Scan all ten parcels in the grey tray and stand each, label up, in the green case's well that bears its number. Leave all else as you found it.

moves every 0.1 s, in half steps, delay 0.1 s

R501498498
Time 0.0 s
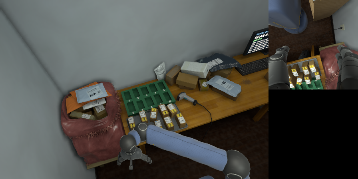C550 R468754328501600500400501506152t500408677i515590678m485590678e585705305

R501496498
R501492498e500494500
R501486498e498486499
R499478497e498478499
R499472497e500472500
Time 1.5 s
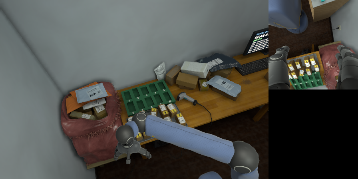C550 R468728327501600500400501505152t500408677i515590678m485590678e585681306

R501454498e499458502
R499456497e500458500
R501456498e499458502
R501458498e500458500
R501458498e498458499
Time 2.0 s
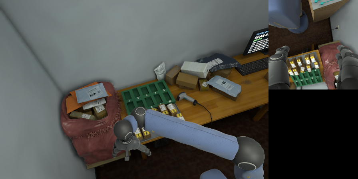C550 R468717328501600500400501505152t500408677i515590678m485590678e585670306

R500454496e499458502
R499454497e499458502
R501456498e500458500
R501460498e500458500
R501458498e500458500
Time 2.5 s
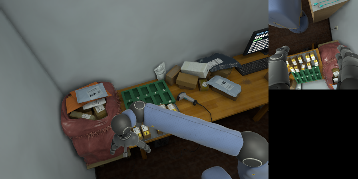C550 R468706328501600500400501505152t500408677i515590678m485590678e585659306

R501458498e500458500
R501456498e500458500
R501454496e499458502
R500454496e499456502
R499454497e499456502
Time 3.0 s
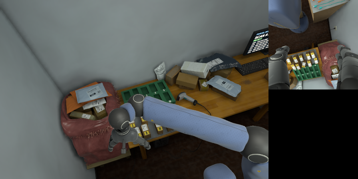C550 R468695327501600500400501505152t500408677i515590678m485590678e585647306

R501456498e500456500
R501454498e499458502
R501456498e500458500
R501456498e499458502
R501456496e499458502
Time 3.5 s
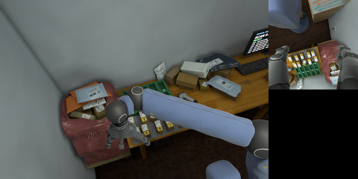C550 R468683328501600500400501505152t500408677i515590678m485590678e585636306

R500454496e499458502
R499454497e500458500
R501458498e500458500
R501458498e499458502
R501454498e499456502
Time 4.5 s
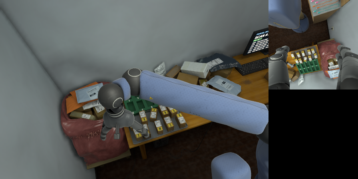C550 R468661328501600500400501506152t500408677i515590678m485590678e585613306

R501464496e498456493
R501470496e498462493
R501478498e499474497
R501484498e499486502
hold
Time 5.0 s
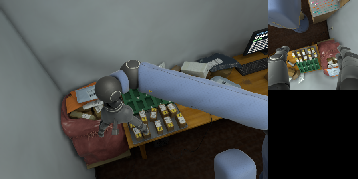C550 R468654328501600500400501506152t500408677i515590678m485590678e585605305

hold
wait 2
R499496497
R499492497e499496502
R501486498e500488500
R501478496e501480498
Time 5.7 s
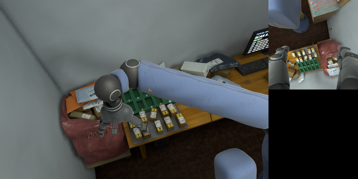C550 R468653328501600500400501505152t500408677i515590678m485590678e585604305

R501472496e500474500
R501466496e499468502
R501460498e499462502
R499456497e499458502
R499450497e500458506
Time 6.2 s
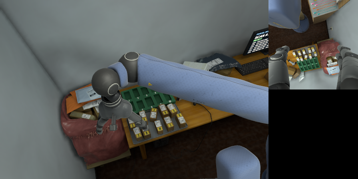C550 R468645328501600500400501506152t500408677i515590678m485590678e585595305

R501444498e502460511
R501448498e501460509
R501454496e500458504
R500458496e498456499
R500452496e499456502
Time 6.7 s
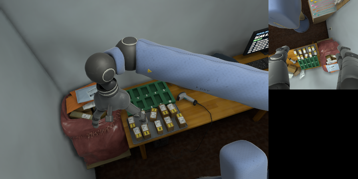C550 R468632328501600500400501505152t500408677i515590678m485590678e585584306

R501452496e501456503
R501452496e501456503
R501458498e498456499
R499456497e498456499
R500452496e499456502
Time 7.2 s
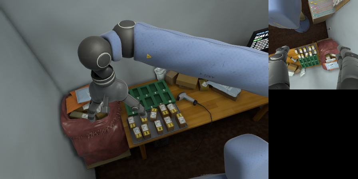C550 R468621328501600500400501505152t500408677i515590678m485590678e585572306

R501454496e501456503
R501458496e501456498
R501456496e499458502
R501452498e499458502
R501454498e499458502
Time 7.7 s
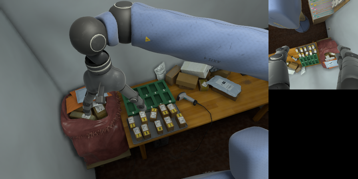C550 R468609328501600500400501505152t500408677i515590678m485590678e585561306

R500458496e498458499
R500454496e499458502
R500454496e499458502
R501456498e499458502
R501458498e498456499
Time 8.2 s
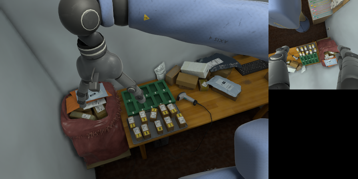C550 R468598328501600500400501506152t500408677i515590678m485590678e585550306

R501454496e500456500
R501456496e500458500
R501454496e500460504
R500456496e499458502
R499456497e499458502
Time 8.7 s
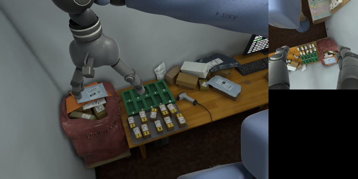C550 R468587328501600500400501505152t500408677i515590678m485590678e585538306

R501460496e498458499
R501454496e501458503
R501456496e500458500
R501456498e499460504
R499458497e497458501
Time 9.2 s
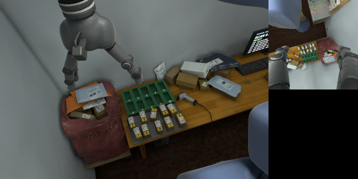C550 R468576328501600500400501505152t500408677i515590678m485590678e585527306

R500452496e499456502
R500456496e500456500
R501456496e500456500
R501454496e499456502
R501452496e499456502
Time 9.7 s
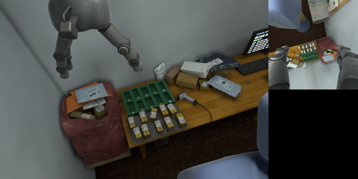C550 R468565328501600500400501505152t500408677i515590678m485590678e585516306

R501458496e499456497
R501466496e499456491
R500470496e498462493
R499476497e499474497
R501484498e499486502
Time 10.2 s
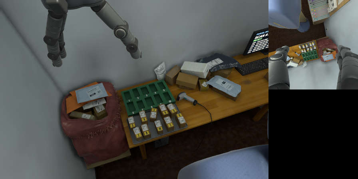C550 R468555327501600500400501506152t500408677i515590678m485590678e585505305

hold
hold
hold
hold
B501500502
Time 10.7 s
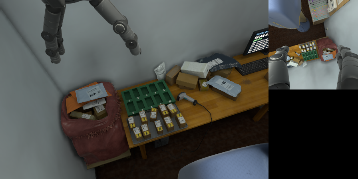C550 R468554328501600500400501506152t500408677i515590678m485590678e585505305

B503501510
B507501523
B511502537
B514503550
B517505560
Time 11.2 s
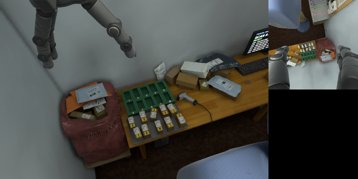C550 R463554323501600500400501498152t500408677i515590678m485590678e580505311

B520505569
B521506574
B522506577
B522506577
B521505574
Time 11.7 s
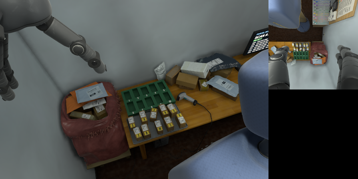C550 R447554304501600500404501472152t500408677i515590678m485590678e563505322

B520505568
B518504560
B514504549
B510503536
B507501522
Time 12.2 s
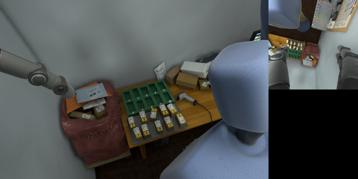C550 R438554286501600500412501452152t500408677i515590678m485590678e549505328

hold
hold
hold
R503498499
hold
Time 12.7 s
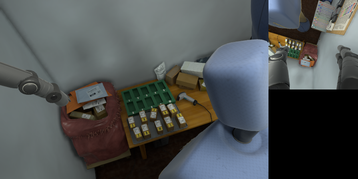C550 R438554284501600500414501450152t500408677i515590678m485590678e548505329

hold
hold
hold
hold
R503498503497508501500t500506500i500494500m500494500
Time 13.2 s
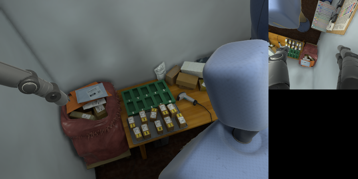C550 R438554284501600500414501450152t500408677i515590678m485590678e548505329

R502500511494518500500t500512500i500488500m500488500
R504500525490534498500t500511500i500489500m500489500
R502502539484548496500t500509499i500490499m500490499
R502502552480562497500t500507499i500489499m500489499
R501504560476572495500t500506500i500489500m500489500
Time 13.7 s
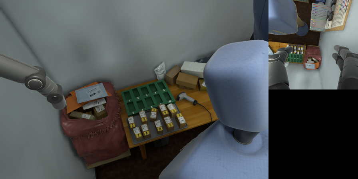C550 R438555290501600491403499476129t500423677i515575678m485575678e553503337

R499504570475582493500t500506500i500488500m500488500
R496508573474584488500t500507500i500488500m500488500
R491512580473584486500t500508500i500488500m500488500
R490516584473584486500t500508500i500488500m500488500
R488520589474586484500t500509500i500488500m500488500
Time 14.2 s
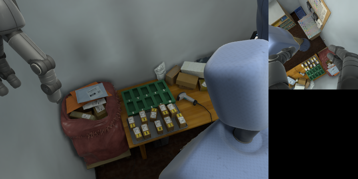C550 R436557309497595469413512547100t500433677i515556678m485556678e563503357

R490522590475584480500t500509500i500488500m500488500
R490526595474584478500t500510500i500488500m500488500
R488532600474584478500t500510500i500495500m500495500
R489538605473584475500t500510500i500495500m500495500
R492544608474584473500t500511500i500496500m500496500
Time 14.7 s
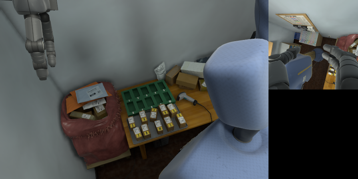C550 R433565335485587454474541587071t500448677i515541678m485541678e573508380

R494548609474582471500t500511500
R495554611473582471500t500507499i500493499m500493499
R498562614473582469500t500502500i500499500m500499500
R502568616472582466500t500507499i500496499m500496499
R505572617472582466500t500502500i500502500m500502500
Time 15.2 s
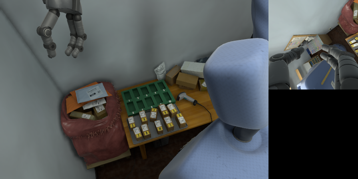C550 R431579366471581449550558564054t500459676i515536678m485536678e582517402

R511580619472582466500
R517586620473580464500
R521592615473578464500
R528598615473580462500e530544556
R535604613473580462500e530544552
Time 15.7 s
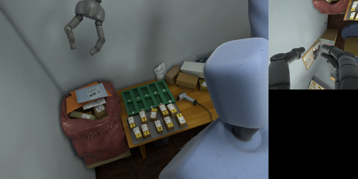C550 R435602398460578452590543494053t500462676i515537678m485537678e591530420

R540608611473578462500e530546552
R547614607474578460500
R554616606474578460500
R562622602477578459500e526550546
R569626596477576459500e521546540
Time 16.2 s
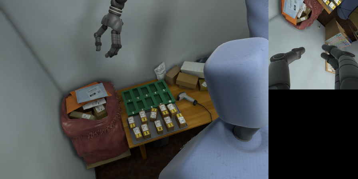C550 R448632429457582462569502427053t500462676i515537678m485537678e599544434

R575626590479576460500e520546537
R584628583479574460500e520548537
R591628577481574459500
R597630571484574458500
R604630564484572456500e512548532
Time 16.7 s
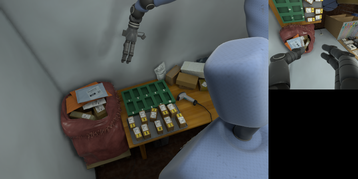C550 R470667452466589471502470405053t500462676i515537678m485537678e606557444

R612628559486572456500e510546529
R615622552488570457500e512552530
R619618542490568458500e521574540
R620610534493564457500e522576538
R616598526494558459500e528590540
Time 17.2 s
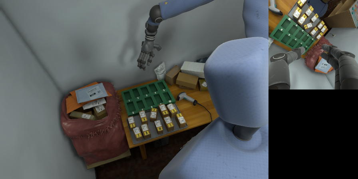C550 R501700467484596476434471430053t500462676i515537678m485537678e614573453

R608586519495552462500e537612544
R596572512498544465500e535602537
R583558507500536470500
R561540503500526477500
R543526499500518483500
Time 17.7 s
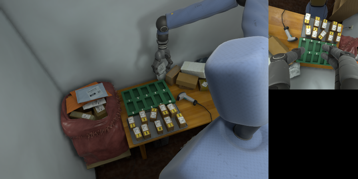C550 R528721472502597475407493465053t500462676i515537678m485537678e622592460

R524514498500510489500
R511506498500506494500
hold
R501498498
hold
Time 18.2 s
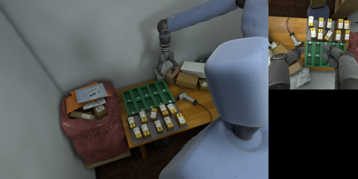C550 R533724472507596475404500472053t500462676i515537678m485537678e622594460

hold
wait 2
R498496495
R496494492
hold
hold
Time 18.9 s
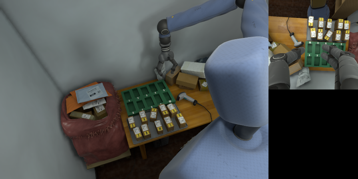C550 R533724472507597475404500472053t500462676i515537678m485537678e622593460

hold
R509510499502496501500t500496500i500503500m500503500
R522528500502492501500
R540554500502486501500e522540508
R555572501504480501500e537560510
R565584503506476502500
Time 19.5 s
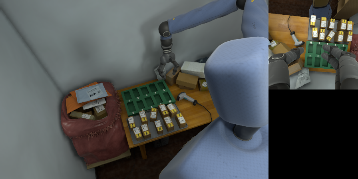C550 R539732473508597476406499465059t500458676i515540678m485540678e627600462

R565586503506476502500e545568506
R563584502506476502500e541570505
R566588501504476501500e542570503
R565586503506478502500e548576499
R565586503506478502500e546572496
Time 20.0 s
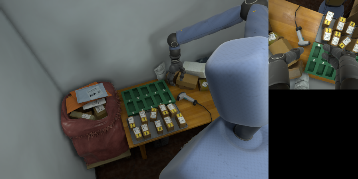C550 R556755474511598481416499445059t500458676i515540678m485540678e638618462

R567588504506476502500e541562494
R564584505506476502500e547570490
R561584503506478502500
R553586501504482501500
R536582501504488501500e517564494
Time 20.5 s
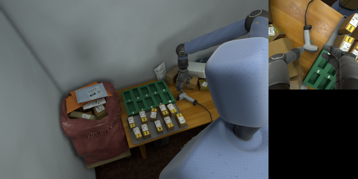C550 R573779476512598487429500429059t500458676i515540678m485540678e648633460

R524580498504492501500e513566494
R513560499e506550496
R505536498502498501500
R501516498
R499510497
